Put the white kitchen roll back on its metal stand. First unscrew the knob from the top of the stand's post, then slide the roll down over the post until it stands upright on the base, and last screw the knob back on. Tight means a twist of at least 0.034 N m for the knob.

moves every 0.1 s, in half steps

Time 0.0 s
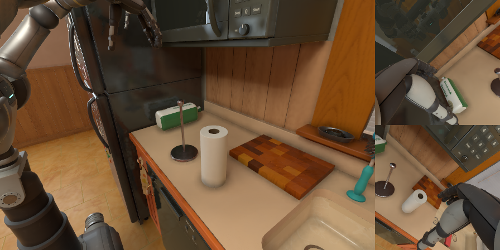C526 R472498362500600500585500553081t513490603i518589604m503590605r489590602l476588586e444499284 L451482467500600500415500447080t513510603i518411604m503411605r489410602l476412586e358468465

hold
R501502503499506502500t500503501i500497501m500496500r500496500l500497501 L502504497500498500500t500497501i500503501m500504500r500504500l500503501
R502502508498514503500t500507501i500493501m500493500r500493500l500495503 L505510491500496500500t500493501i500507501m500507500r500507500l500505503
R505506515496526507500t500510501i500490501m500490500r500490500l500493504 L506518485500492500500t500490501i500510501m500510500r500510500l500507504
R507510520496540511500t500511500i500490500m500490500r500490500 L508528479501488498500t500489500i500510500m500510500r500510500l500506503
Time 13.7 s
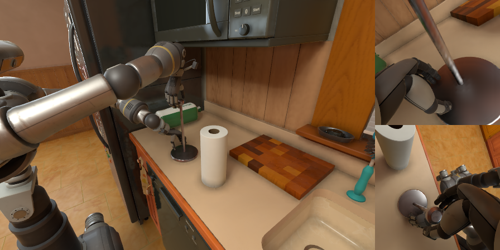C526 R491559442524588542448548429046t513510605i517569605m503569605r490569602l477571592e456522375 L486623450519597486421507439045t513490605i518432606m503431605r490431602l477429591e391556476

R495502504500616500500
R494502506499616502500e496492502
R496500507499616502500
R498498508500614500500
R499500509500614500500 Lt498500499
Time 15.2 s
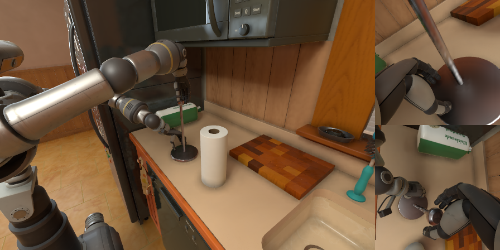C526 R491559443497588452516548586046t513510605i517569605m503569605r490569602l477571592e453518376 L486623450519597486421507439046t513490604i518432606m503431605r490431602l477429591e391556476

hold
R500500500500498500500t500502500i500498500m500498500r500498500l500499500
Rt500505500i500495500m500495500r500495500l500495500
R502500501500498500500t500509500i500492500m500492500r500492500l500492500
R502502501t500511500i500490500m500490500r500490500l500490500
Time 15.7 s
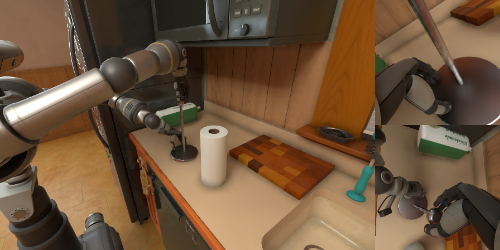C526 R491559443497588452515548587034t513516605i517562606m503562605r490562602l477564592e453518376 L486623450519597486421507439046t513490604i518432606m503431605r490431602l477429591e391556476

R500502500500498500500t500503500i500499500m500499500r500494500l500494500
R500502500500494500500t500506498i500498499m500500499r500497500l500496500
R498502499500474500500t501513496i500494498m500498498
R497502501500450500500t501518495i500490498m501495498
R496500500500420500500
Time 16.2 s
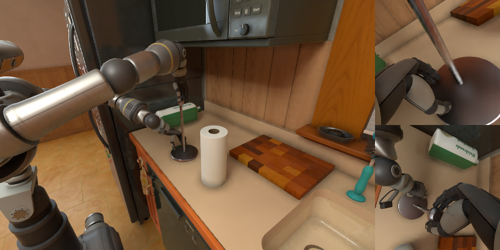C526 R491559443511588454491547588030t513519604i518560605m503562604r490558602l476559592e454518376 L486623450519597486421507439045t513490604i518432606m503431605r490431602l477429591e391556476

R493500496500398500500t500511498i500493499r500498500l500499500 Lt498501501
R494500494498388499500m500495500
R497500493498384499500
R497500493498384499500
R500500493500384500500
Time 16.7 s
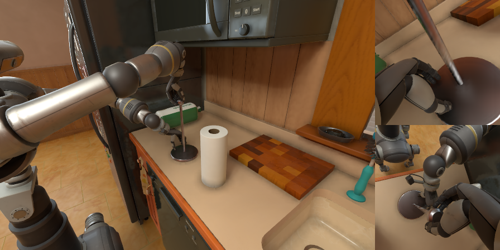C526 R490559442546588487419548535030t513518604i518560605m503561605r490556602l476558592e455520375 L486623450519597486421507439045t512490605i518432606m503431605r490431602l477429591e391556476

R502500492500384500500
R504500493498386499500
R506500494498386499500
R508500495500384500500t500514497 Lt499501499
R508500495500384500500t500513498i499494499
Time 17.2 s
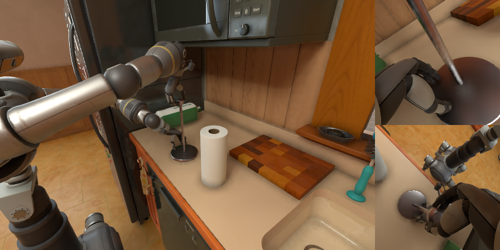C526 R491559442533588535432547444030t513518604i518560605m503561605r490556602l476558592e455522375 L486623450519597486421506439046t512490605i518432606m503431605r490431602l477429591e391556476

R508500498500384500500
R509500501501384498500t500513497i499493499
R508502502501386498500t500515496i500492498m500495498
R510502503500386500500t500517495i500491498
R509502505500384500500t500518495i500490498m500494498
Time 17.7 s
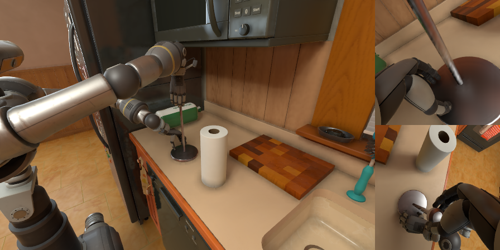C526 R492559442485588545517547414029t514518604i518560605m503561605r490556602l476558592e455522376 L486623450519597486421507439046t512490604i518432606m503431605r490431602l477429591e391556476

R507502509502384501500i499491498
R505500508502384501500
R504500509503384499500
R501502510503384499500
R501502510502384501500
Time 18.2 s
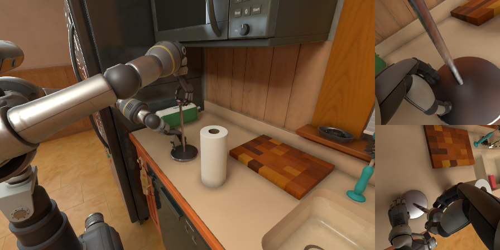C526 R492559443453588507585547475029t514519604i518560605m503561605r490556602l476558592e455522376 L486623450519597486421506439046t513490604i518432606m503431605r490431602l477429591e391556476

R499500509502384501500 Lt498500501
R497502510502386501500
R494500506502390501500t498517496i500490498m501494499
R495500504500408500500
R496502502499434502500
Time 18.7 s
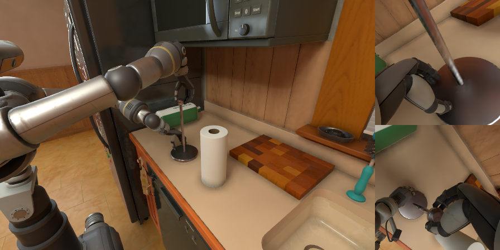C526 R491559443468588465569547555029t513519604i518560605m503561605r490556602l476558592e455523376 L486623450519597486421506439046t513490605i518432606m503431605r490431602l477429591e391556476

R499502502501464503500 Lt498500500
Rt499514496i499492498
Rt499511498i499494499m500495499
hold
Rt500509498i500495499m500496499
Rt500503500i500498500m500499500
Rt500500499i500501500m500501500 Lt498500499
R500502500500502500500t500500499r500501500l500501500
